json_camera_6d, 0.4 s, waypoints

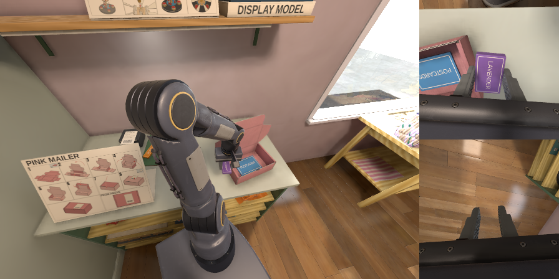R 454 455 350, 10 65 76, -47 -64 61, 28. L 79 129 669, -1 69 72, -100 5 -6, 42. Base. Head 62 46. Camera 698, 0 -69 -72
{"right": {"position": [0.454, 0.455, 0.350], "rotation": [-0.876, 0.417, -0.244, -0.473, -0.640, 0.605], "gripper": 0.028}, "left": {"position": [0.079, 0.129, 0.669], "rotation": [0.083, 0.719, -0.690, -0.997, 0.055, -0.062], "gripper": 0.042}, "base": [0.000, 0.000, 0.000], "head": [1.077, 0.804]}

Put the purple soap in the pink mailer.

{"right": {"position": [0.454, 0.455, 0.351], "rotation": [-0.876, 0.416, -0.244, -0.473, -0.640, 0.605], "gripper": 0.028}, "left": {"position": [0.217, 0.088, 0.720], "rotation": [0.083, 0.717, -0.693, -0.997, 0.063, -0.055], "gripper": 0.040}, "base": [0.000, 0.000, 0.000], "head": [1.076, 0.803]}
